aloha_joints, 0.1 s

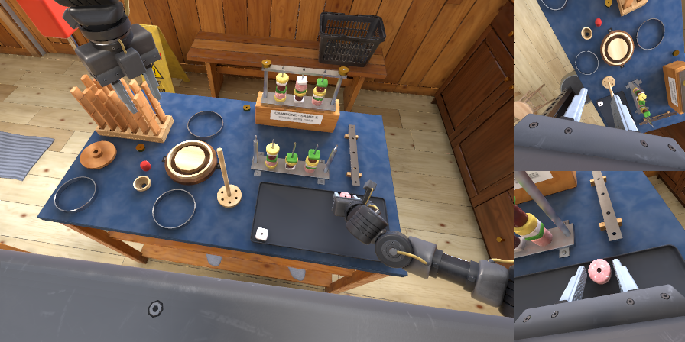R joints 25 40 -79 102 25 -58 -119, 503 -240 26, 71 -2 -71, -3 -100 0, 48. L joints 134 36 -127 118 -66 26 -142, 466 280 421, 0 0 -100, 78 -62 0, 44. Torso joints 874. Base. Head 7 58. Camera 119 8 756, 53 6 -85, 12 -99 0
[2.336, 0.624, -2.218, 2.057, -1.155, 0.461, -2.484, 0.40, 0.435, 0.697, -1.377, 1.779, 0.437, -1.016, -2.074, 0.44, 0.874, 0.000, 0.000, 0.000, 0.122, 1.012]

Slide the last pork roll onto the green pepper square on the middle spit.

[2.336, 0.624, -2.218, 2.057, -1.155, 0.461, -2.484, 0.40, 0.435, 0.696, -1.376, 1.778, 0.436, -1.015, -2.074, 0.29, 0.874, 0.000, 0.000, 0.000, 0.121, 1.012]
